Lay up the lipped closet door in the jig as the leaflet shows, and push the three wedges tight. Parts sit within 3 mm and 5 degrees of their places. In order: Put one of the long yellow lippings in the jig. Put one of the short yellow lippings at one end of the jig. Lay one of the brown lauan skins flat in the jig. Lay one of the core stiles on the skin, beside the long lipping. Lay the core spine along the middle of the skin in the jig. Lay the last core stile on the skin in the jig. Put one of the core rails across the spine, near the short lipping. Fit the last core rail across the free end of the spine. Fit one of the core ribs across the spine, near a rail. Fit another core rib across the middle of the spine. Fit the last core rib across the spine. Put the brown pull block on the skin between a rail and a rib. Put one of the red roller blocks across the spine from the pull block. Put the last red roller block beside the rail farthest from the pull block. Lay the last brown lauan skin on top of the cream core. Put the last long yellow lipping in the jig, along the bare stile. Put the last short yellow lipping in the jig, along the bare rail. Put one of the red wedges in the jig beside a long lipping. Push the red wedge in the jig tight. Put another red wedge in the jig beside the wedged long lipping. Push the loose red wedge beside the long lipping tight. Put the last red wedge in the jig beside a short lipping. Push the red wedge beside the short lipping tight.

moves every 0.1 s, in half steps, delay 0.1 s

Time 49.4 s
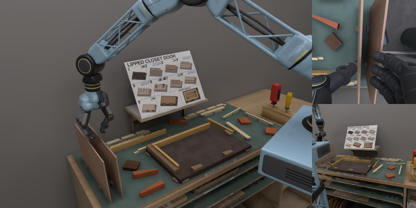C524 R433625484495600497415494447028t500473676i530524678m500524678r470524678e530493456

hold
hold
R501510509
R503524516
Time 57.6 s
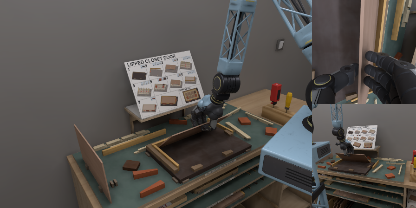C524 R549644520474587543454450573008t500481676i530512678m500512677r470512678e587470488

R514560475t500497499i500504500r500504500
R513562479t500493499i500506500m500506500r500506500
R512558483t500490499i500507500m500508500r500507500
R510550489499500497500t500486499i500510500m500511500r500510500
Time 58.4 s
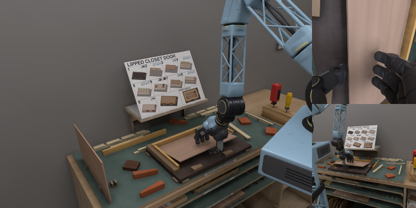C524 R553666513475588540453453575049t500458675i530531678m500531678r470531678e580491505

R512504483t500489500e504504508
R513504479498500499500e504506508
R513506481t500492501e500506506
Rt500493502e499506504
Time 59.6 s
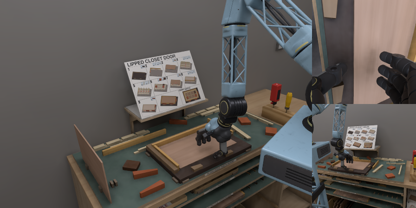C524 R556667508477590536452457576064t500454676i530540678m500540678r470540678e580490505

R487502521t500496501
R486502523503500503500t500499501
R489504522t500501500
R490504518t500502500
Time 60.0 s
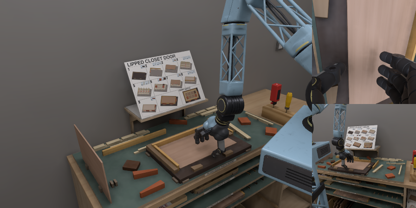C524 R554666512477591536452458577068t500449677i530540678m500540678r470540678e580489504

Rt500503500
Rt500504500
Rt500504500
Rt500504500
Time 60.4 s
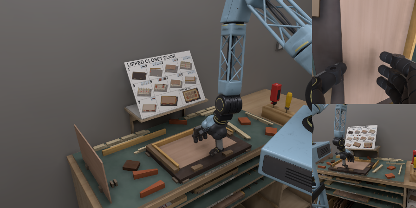C524 R553666514477590536452457576066t500451677i530540678m500540678r470540678e580489504

Rt500504499
hold
R502502501t500504499
R506502494
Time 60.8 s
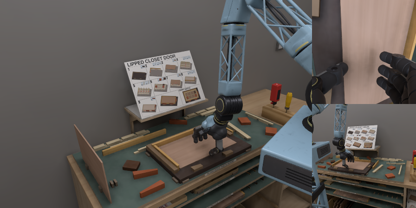C524 R553666514476590537452457576063t500455676i530540678m500540678r470540678e580490504

hold
R497502503
R493500508t500499500
R496500507
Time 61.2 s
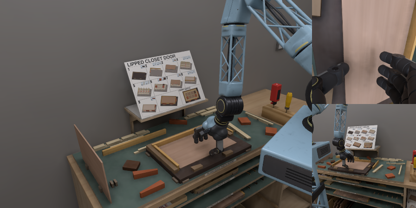C524 R553667513476590537452456576061t500456676i530540678m500540678r470540678e580490505

hold
Rt500501500
hold
Rt500501501
hold
R499492504498500499500
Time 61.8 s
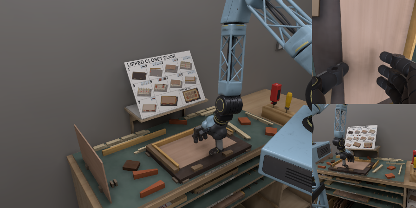C524 R553666514477590536452457576062t500456676i530540678m500540678r470540678e580490504

R498472508492500498500
R498462512485498495500e533448469
R495466522475496492500t500501500e535452471
R490476530467496491500
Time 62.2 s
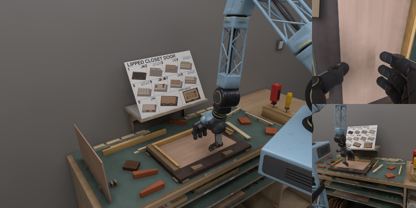C524 R553662515478593531451462578061t500456676i530540678m500541678r470540678e584483500

R488480532463496490500
R486480531464496488500
R487480534464494488500
R486482535462494488500
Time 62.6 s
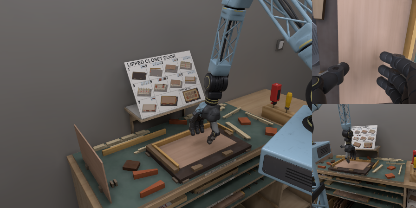C524 R551657522487599504446489583061t500457676i530541678m500541678r470541678e584478495

R488482538460494487500e490530524
R488482538460496487500e501542542
R495488528471498491500e501534534
R498496512487498496500e499518516
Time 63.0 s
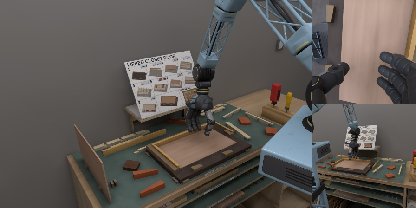C524 R549653529496597476444517581061t500457676i530541678m500541678r470541678e581483499

hold
hold
R508502507506488502500
R514504515511476506500
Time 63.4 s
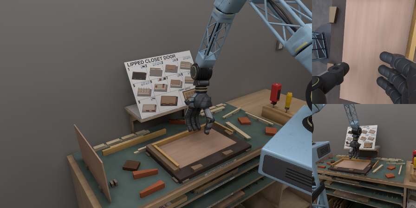C524 R549653530497596474442520579061t500457676i530541678m500541678r470541678e581485501

R519506519515466507500
R524508525516462509500
R524508525516460509500
R526508523515460511500
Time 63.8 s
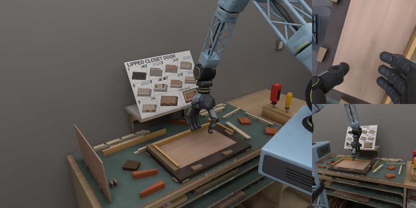C524 R553655535497599483423509563061t500457676i530541678m500541678r470541678e584484501

R524508523515460513500
R527508526514458515500
R529508528513456517500
R529508528511456518500
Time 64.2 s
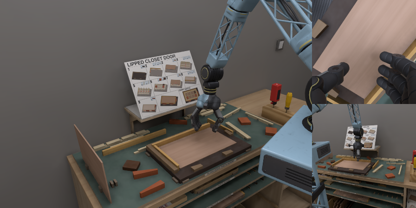C524 R558657540491599492407495536061t500457676i530541678m500541678r470541678e594484505

R527510528509458518500
R527510526507460517500
R527510528506460519500e599530532
R528508530506456521500e599536531
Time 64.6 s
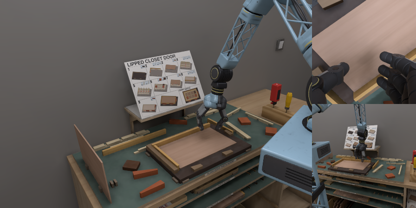C524 R563658545482598493402483508061t500457676i530541678m500541678r470541678e613488512

R528510530503454522500e603544532
R528508530501456523500e612554530
R528506530499458523500
R527506528498460520500
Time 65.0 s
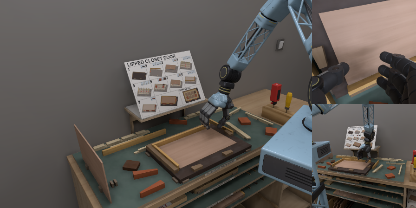C524 R569660552469594487410467472061t500457676i530541678m500541678r470541678e634497518

R522510522496466518500
R515514518498474514500
R510510509499486508500
hold
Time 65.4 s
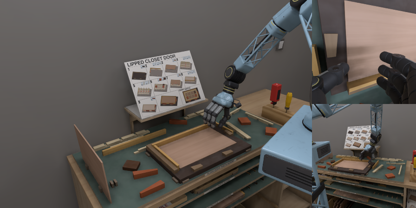C524 R573662557463590477423457453061t500457676i530541678m500541678r470541678e651509523

R500500500500500500500
hold
hold
hold
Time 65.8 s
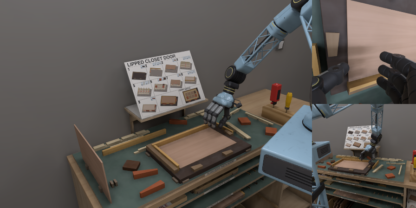C524 R573663557463590477424456452061t500457676i530541678m500541678r470541678e653511523

hold
hold
R500512500
R499524497
R495524496
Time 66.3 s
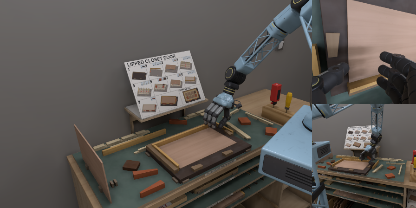C524 R573664556463590477424456452061t500457676i530541678m500541678r470541678e653511523

R491516495
R488508492
R485502489
R485500489
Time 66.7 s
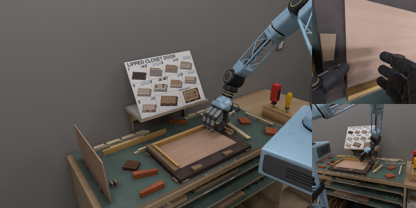C524 R571667555463590477424456452061t500457676i530541678m500541678r470541678e651514525

R484500491t500501499
R489500494
R495500496
hold
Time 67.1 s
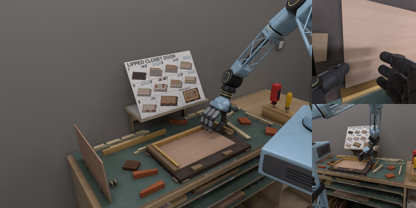C524 R569667554463590477424456452060t500457676i530541678m500541678r470541678e649513525

hold
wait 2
R509480511t500498500i500502500m500502500r500502500
R518464527501500503500t500494500i500505500m500505500r500505500
R529462545505500504500t500491500i500509500m500509500r500509500
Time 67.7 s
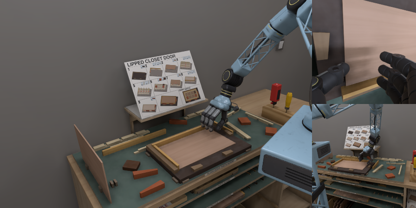C524 R570664555463590477424456452061t500457675i530541678m500541678r470541678e650513525

R538474559507500504500t500490500i500510500m500510500r500510500
R542484571507500504500i500507500m500507500r500507500
R545492574506500506500
R544496571508500507500
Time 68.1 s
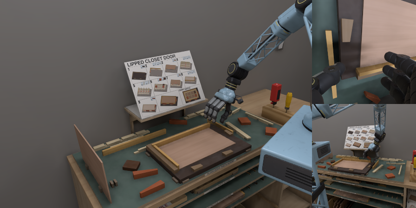C524 R578659569460590481425456450080t500448675i530551678m500551678r470551678e657512523

R543502567509502505500
R540504570509502505500
R541506573509500505500
R540506570509500505500
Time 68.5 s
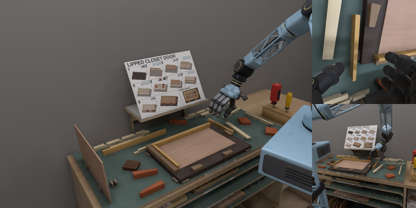C524 R587660584456589486427456448081t500447675i530551678m500551678r470551678e665519523

R533506566507502504500
R526504568507502504500
R522502573507500504500
R523502579507500504500
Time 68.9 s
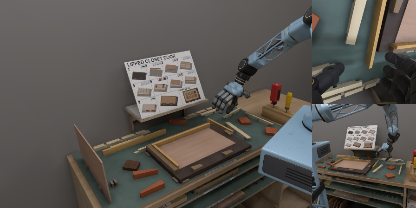C524 R594661599453588491428456446081t500447675i530551678m500551678r470551678e669528525

R521504578508502502500
R516504573508502502500
R515504570505502504500
R519506578507500504500
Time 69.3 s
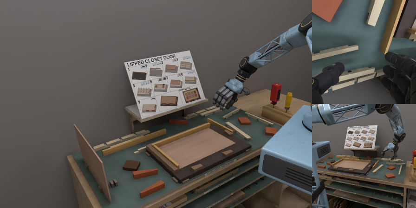C524 R598662616451587494429457444082t500447675i530551678m500551678r470551678e667538528

R520508587507500504500
R517506582508502502500
R516508568508502502500
R511510556
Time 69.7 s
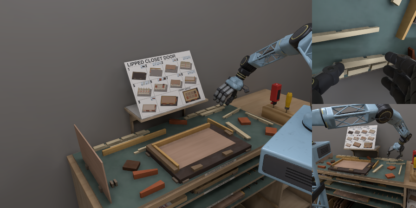C524 R602663633449586498431457443082t500447675i530551678m500551678r470551678e662552532

R508516547506502502500
R501512528
hold
hold
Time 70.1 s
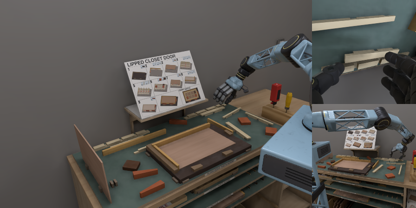C524 R603666641447585500431457442082t500447675i530551678m500551678r470551678e656563535

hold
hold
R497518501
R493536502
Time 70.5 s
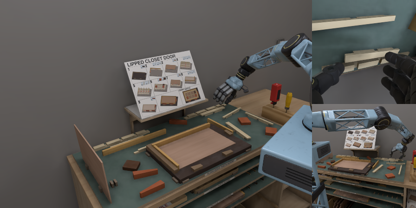C524 R603666641448585501430458442082t500447675i530551678m500551678r470551678e656562535

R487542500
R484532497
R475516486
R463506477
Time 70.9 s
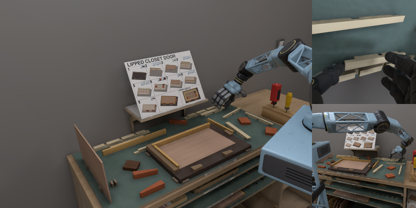C524 R601673641448585501430458442081t500447675i530551678m500551678r470551678e653568536

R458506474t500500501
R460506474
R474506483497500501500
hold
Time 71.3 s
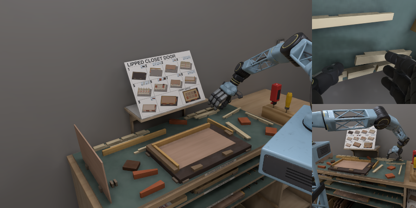C524 R593673636449586502430459442083t500445676i530551678m500551678r470551678e654562535

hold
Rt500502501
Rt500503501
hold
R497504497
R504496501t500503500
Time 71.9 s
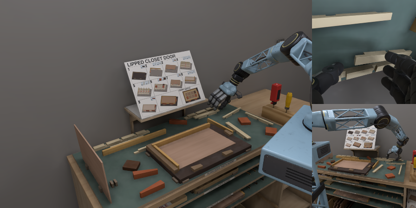C524 R593673636449586502430460442083t500445676i530551678m500551678r470551678e654560535

R511486506497506501500t500501500i500503500m500503500r500503500
R511478504498522493500t500495500i500506500m500506500r500506500
R504474495497538484500t500490500i500509500m500509500r500509500
R491484489498546480500t500487499i500511500m500511500r500511500
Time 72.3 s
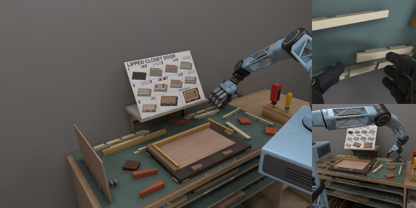C524 R595670637452588506423461450086t500445676i530555678m500555678r470555678e655557535

R485496487497548478500t500486499i500512500m500512500r500512500
R485502487495548477500t500486500i500512500m500512500r500512500
R487496489495550477500t500487500i500512500m500512500r500512500
R486492491493550477500t500488500i500512500m500512500r500512500
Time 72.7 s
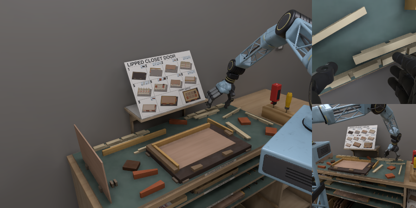C524 R593669635468593517407471478111t500432676i530567678m500567678r470567678e645537534

R488490492492548479500t500488500i500512500m500512500r500512500
R487490494489544482500t500487500i500511500m500510500r500511500
R490492492489542484500t500492501i500508500m500508500r500508500
R488492492487544483500t500494500
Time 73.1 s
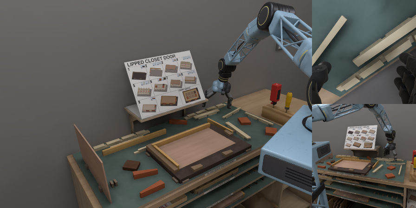C524 R591668633487597519402484514140t500418676i530582678m500581678r470582678e623527533

R488494492485546482500i500501500r500501500
R488494492484546484500
R490498492483544486500
R492498493482542490500
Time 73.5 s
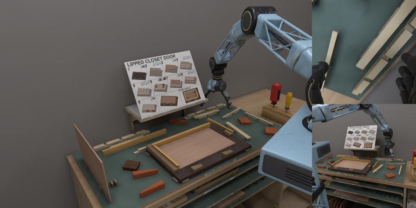C524 R590666631505599509414499551151t500412676i530585678m500586678r470585678e606529533

R489500494482540492500
R487502502483540494500
R484506510483540494500
R484512510485536495500
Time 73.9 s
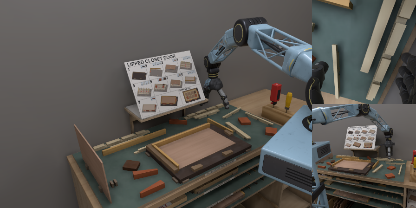C524 R588666631510599494434511575151t500412676i530585678m500586678r470585678e599540534

R487516506486528498500
R493512502492514499500
hold
R498500499500500500500
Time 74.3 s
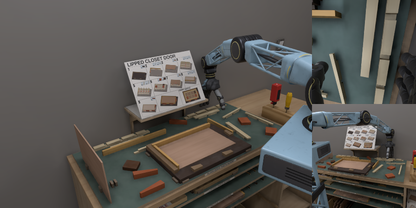C524 R586668632511598485448519584151t500412676i530585678m500586678r470585678e598558536

hold
hold
hold
R508514494
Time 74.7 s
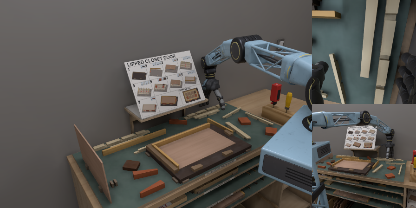C524 R586669632511598485448519584151t500412676i530585678m500586678r470585678e598559536

R516528490
R516534489
R512526489
R513516481
